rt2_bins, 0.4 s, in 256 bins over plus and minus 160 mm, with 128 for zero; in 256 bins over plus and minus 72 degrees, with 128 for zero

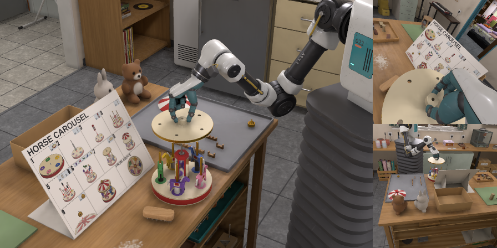R 472 -295 1061, 9 19 -98, 90 -43 0, 12, tips 15 28 124, 16 65 125, 7 45 63, -10 43 56, -22 42 51. Base. Camera 1068 848 1860, -40 -74 -54, -88 47 0

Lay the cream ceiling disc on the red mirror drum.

0 133 132 118 128 129 133 255 128 128 128 128 128 128 128 128 128 128 128 128 128 128 128 128 128 128
